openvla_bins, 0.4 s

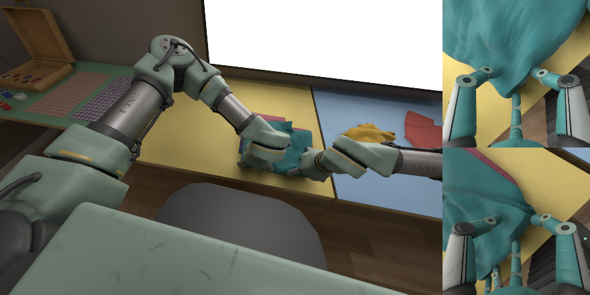R 291 77 552, 8 24 97, -20 95 -22, 58, tips 0 -37 147, 32 18 147, -32 18 146. L 124 48 573, 7 24 97, 77 61 -21, 57, tips 0 37 147, 32 -18 146, -32 -18 146. Base. Camera 543, 0 -58 -81

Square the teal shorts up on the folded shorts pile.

127 120 124 128 135 153 127 128 122 128 132 131 128 124 131 128 127 121 124 123 121 104 128 128 133 128 132 126 128 124 126 128 128 128 128
